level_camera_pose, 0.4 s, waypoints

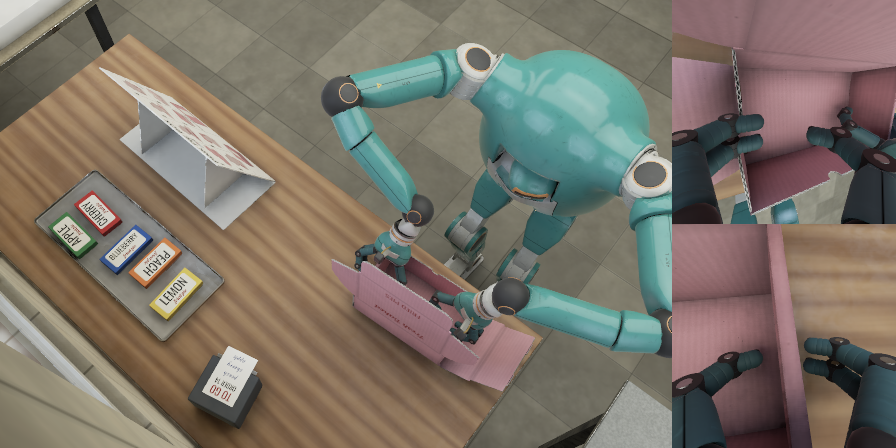R 78 1461 585, -40 84 -37, -76 -7 65, 40, tips 0 -30 130, 12 27 131, -12 27 131. L 235 1401 462, -42 91 9, -70 -38 61, 42, tips 0 31 129, 12 -27 130, -12 -28 130. Base. Camera 1479, -1 89 45, 100 1 0
R520865396460584463424493565040t500500500i500500500m500500500 L559850365458591509430462561042t500500500i500500500m500500500 B500500500

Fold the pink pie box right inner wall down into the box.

R520860396466587464423497564045t500499499i500502500m500504500 L559853366458590511430460560047i500491504m500497502
